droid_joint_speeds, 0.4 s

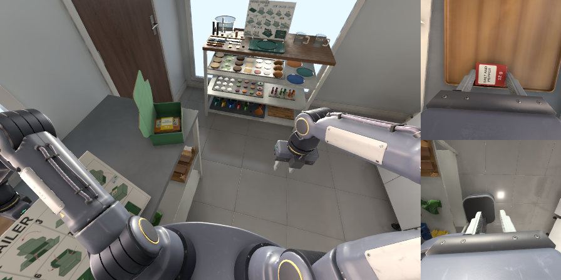R joints -5 10 5 117 -24 60 25, 365 -200 182, 0 0 -100, -1 -100 0, 40. L joints 45 41 -54 83 19 49 82, 93 688 30, -28 3 -96, 11 99 0, 69. Torso joints 578. Base. Head 8 52. Camera 46 12 705, 61 9 -79, 14 -99 0

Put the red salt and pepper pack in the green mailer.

[0.00, 0.00, 0.00, 0.00, 0.00, 0.00, 0.00, 0.63, -0.42, -0.19, -0.20, 0.11, -0.17, 0.16, 0.22, 0.40, 0.000, 0.000, 0.000, 0.000, 0.00, 0.00]
